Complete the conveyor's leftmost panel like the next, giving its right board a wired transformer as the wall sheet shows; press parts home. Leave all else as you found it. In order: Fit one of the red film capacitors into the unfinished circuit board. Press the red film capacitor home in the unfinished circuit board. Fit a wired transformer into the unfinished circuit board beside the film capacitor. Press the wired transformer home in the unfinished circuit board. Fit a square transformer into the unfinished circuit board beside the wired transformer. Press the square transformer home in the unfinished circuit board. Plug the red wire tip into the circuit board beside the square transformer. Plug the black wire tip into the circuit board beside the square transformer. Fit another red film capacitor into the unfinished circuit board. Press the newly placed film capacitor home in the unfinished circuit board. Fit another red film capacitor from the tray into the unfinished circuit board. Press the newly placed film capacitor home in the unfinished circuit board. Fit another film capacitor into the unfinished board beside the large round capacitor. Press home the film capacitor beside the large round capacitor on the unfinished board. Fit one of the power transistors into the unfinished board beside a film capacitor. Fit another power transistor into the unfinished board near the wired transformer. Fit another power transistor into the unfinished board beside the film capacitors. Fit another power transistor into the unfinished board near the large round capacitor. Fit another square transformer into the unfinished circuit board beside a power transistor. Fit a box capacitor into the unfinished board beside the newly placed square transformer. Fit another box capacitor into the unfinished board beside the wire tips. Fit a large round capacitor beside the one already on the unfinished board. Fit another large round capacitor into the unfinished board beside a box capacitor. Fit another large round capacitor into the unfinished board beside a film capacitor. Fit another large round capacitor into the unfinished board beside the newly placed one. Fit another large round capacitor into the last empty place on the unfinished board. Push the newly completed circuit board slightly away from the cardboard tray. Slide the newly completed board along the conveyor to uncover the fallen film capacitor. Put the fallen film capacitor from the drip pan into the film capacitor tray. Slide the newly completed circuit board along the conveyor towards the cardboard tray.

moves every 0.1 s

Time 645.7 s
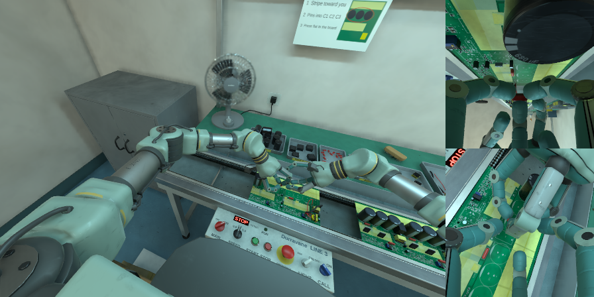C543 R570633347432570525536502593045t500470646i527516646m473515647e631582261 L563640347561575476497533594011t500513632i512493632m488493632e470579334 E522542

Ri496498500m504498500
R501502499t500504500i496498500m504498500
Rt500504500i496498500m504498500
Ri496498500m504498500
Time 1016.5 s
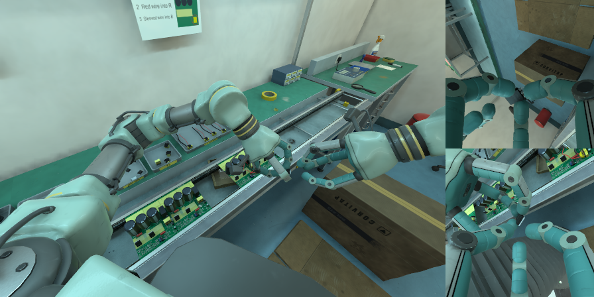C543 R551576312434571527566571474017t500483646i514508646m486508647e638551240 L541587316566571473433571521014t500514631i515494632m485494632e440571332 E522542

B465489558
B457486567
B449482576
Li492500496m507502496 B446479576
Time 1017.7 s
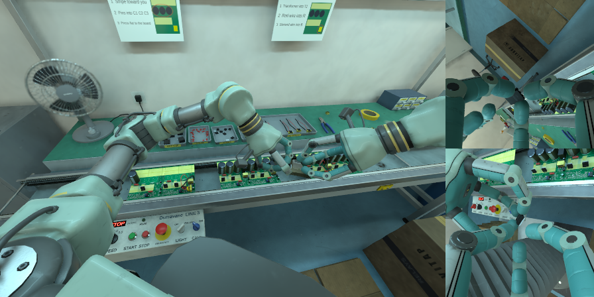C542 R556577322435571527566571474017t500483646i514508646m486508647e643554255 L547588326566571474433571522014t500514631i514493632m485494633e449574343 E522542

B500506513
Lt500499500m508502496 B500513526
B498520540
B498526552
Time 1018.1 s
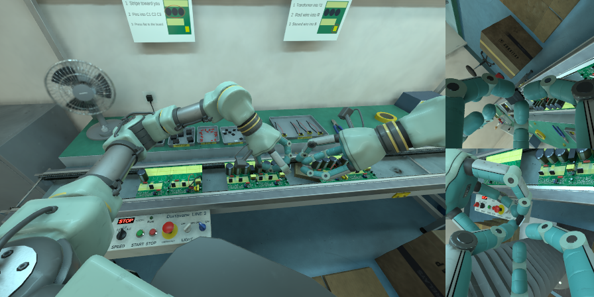C542 R554578322434570527565571474017t500483646i514508646m486508647e638554254 L544588326565571474432570522014t500514631i514493632m485494633e443574342 E522542

B497531562
B496535569
B496537573
B496538577
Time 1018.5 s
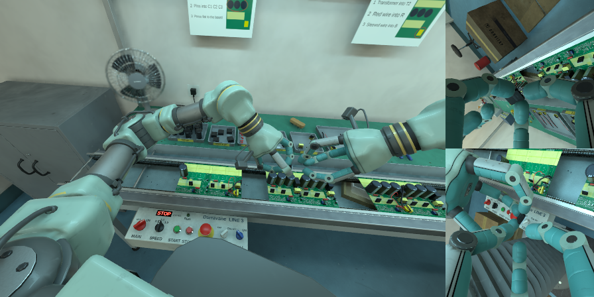C543 R557577317435572526567570473017t500483646i514508646m486508647e648552242 L548588321567570473433572520014t500513631i514493632m485494633e454571333 E522542

B496537578
B495536577
B495535574
B496533568
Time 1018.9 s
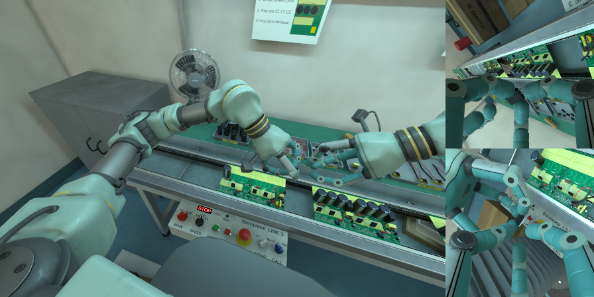C543 R558576315434570527566571474017t500483646i514508646m486508647e644553247 L549586319565571474433570522014t500513631i514493632m485494633e448571336 E522542

B498530559
B499525548
R507501497 Lt500501500m509502495 B499518536
B499511524
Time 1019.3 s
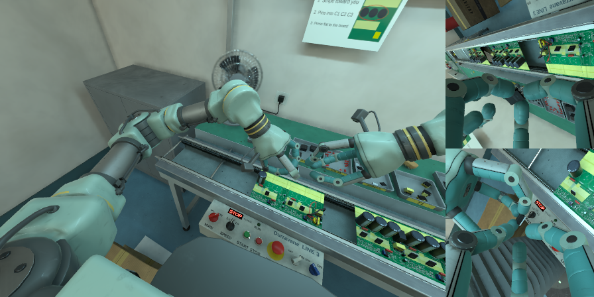C543 R559576315435571527566570474017t500483646i514508646m486508647e649553240 L550587319566570474433571521014t500514631i514493632m485494633e456570335 E522542

B500505511
Lt500498499i494502497m507502496
hold
hold
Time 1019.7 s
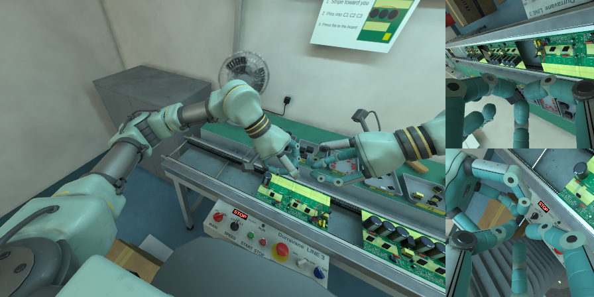C543 R559576316434571527566571474017t500483646i514508646m486508647e647553242 L550587320566571474433571522014t500514631i514494632m485494633e454571337 E522542

hold
Li493502496
hold
hold
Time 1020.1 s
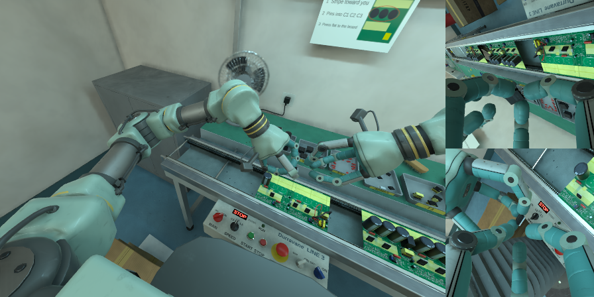C543 R559576316435571527566571474017t500483646i514508646m486508647e648553242 L549587320566571474433571522014t500514631i514494632m485494633e454571336 E522542

hold
R509515506500500500500 L508514506
R515529515 L515529515
R520540522 L520540522500500500500
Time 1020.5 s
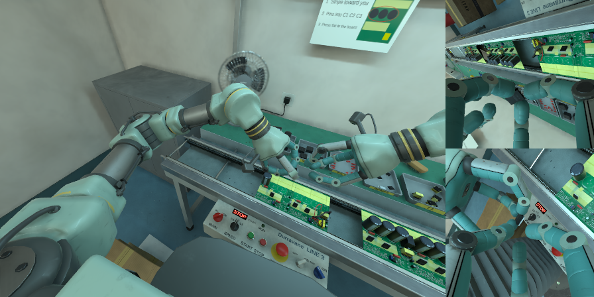C543 R561580318435571527566571474017t500483646i514508646m486508647e648555242 L551591322566571474433571522014t500514631i514494632m485494633e455573336 E522542

R522541525 L522542524
R523541524 L522542524
R522541523 L521541522
R521541523 L521541522
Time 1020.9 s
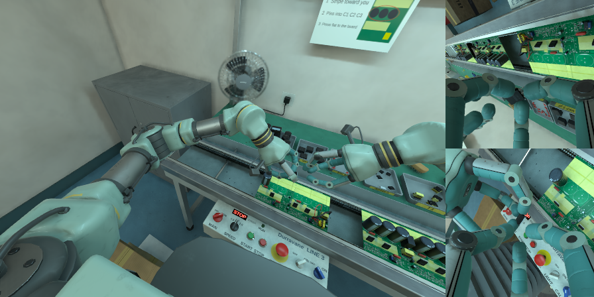C543 R568595327435571527566571474017t500483646i514508646m486508647e646563245 L559606331566571473433571522014t500514631i514494632m485494633e460581334 E522542

R521541523 L521540522
R522541524 L521540523
R522540523 L520540522
R518534519 L518534518
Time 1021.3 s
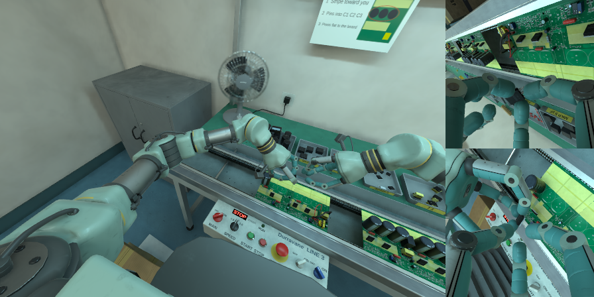C543 R575610336435571527566571474017t500483646i514508646m486508647e642570249 L566621340566571473433571522014t500514631i514494632m485494633e468587332 E522542

R514526514 L514526514
R508514507 L508514507
L503506502
hold
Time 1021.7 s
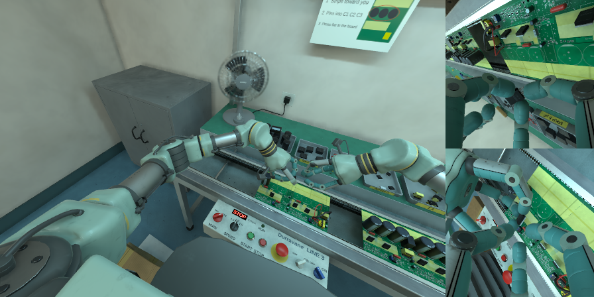C543 R579617340435571527566571474017t500483646i514508646m486508647e640573252 L569627344566570474433571522014t500514631i514494632m485494633e472589331 E522542

R501501499
hold
R502502500
hold
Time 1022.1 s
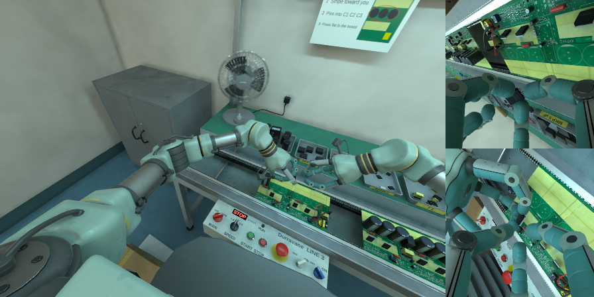C543 R579617340435571527566570474017t500483646i514508646m486508647e640573252 L569627344566571474433571522014t500514631i514494632m485494633e472589331 E522542

hold
L502501499
hold
hold
L501501499
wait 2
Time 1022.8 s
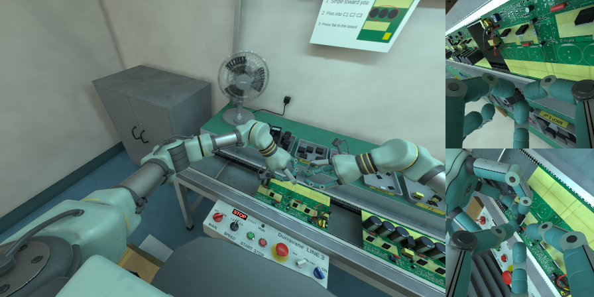C543 R579617340435571527566570474017t500483646i514508646m486508647e640573252 L570627344566571474433571522014t500514631i514494632m485494633e472589331 E522542

R497511504499499506500
R493519508499499510500
R490522508499499509500
R491517506
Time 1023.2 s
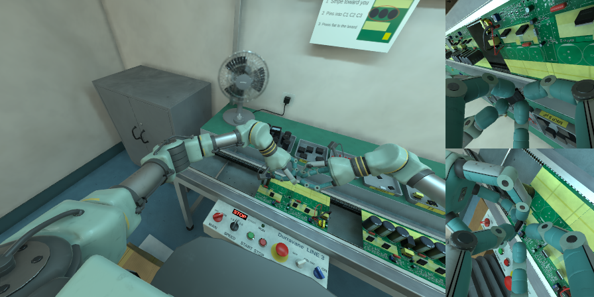C543 R576621342429565526560576474017t500483646i514508646m486508647e637578254 L570627344566571474433571522014t500514631i514494632m485494633e472589331 E522542

R492511504
R494509502
R497506501
hold
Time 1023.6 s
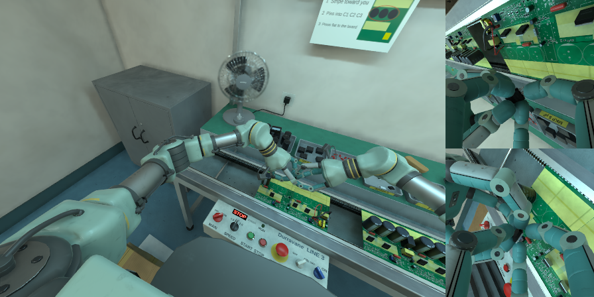C543 R573624343428565526560576474017t500483646i514508646m486508647e636581256 L570627344566571474433571522014t500514631i514494632m485494633e472589331 E522542

R501502500
Rt500504500i497498500m504498500
R501501499i496498500m505498500
Rt500505500i496498500m505497500
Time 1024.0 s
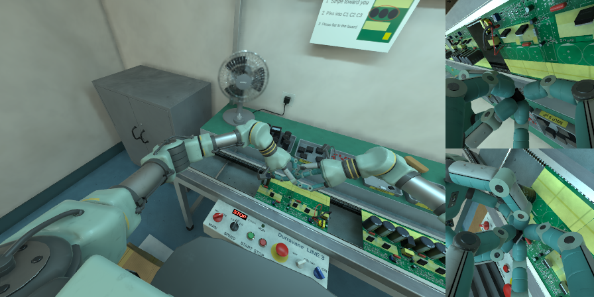C543 R573625343428565526560576474011t500487646i512507647m489507647e635581256 L570627344566571474433571522014t500514631i514494632m485494633e472589331 E522542

Rt500505500i496498500m505497500
Rt500501500i496497500m505497499
Rt500503499i496497498m505497497
Rt500508495i490494493m511493492
Rt500513493i485491489m515490489
